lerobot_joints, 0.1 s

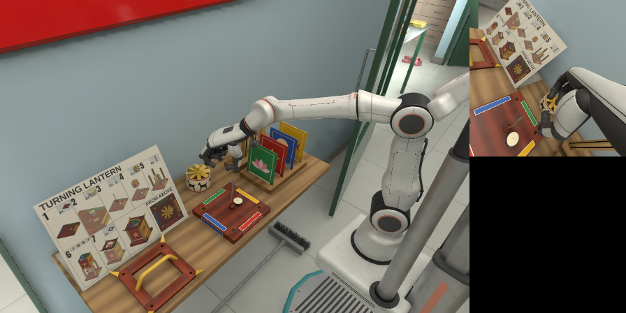R joints -26 2 106 3 39 -29, 573 303 172, 4 3 -100, 80 60 5, 20, tips 24 37 154, 24 95 156, 9 62 105, -14 57 94, -30 56 85. Torso joints 389. Base. Camera -145 899 948, 58 -54 -61, -66 -75 3
{"j1.pos": -25.8, "j2.pos": 1.7, "j3.pos": 105.8, "j4.pos": 2.9, "j5.pos": 39.0, "j6.pos": -29.0, "grip.pos": 15, "thumb_x.pos": 24.2, "thumb_y.pos": 37.5, "thumb_z.pos": 154.3, "index_x.pos": 24.4, "index_y.pos": 95.1, "index_z.pos": 156.4, "middle_x.pos": 9.1, "middle_y.pos": 62.0, "middle_z.pos": 105.2, "ring_x.pos": -13.9, "ring_y.pos": 57.5, "ring_z.pos": 93.7, "little_x.pos": -30.1, "little_y.pos": 55.7, "little_z.pos": 84.8, "t1.pos": 389.0, "forward.pos": 0.0, "left.pos": 0.0, "turn_left.pos": 0.0}

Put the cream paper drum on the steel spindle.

{"j1.pos": -23.9, "j2.pos": 9.4, "j3.pos": 98.8, "j4.pos": 4.3, "j5.pos": 38.5, "j6.pos": -31.2, "grip.pos": 15, "thumb_x.pos": 24.0, "thumb_y.pos": 37.4, "thumb_z.pos": 155.0, "index_x.pos": 24.4, "index_y.pos": 95.1, "index_z.pos": 156.4, "middle_x.pos": 8.3, "middle_y.pos": 61.8, "middle_z.pos": 105.1, "ring_x.pos": -13.9, "ring_y.pos": 57.5, "ring_z.pos": 93.4, "little_x.pos": -29.7, "little_y.pos": 55.7, "little_z.pos": 84.8, "t1.pos": 389.1, "forward.pos": 0.1, "left.pos": 0.1, "turn_left.pos": 0.0}
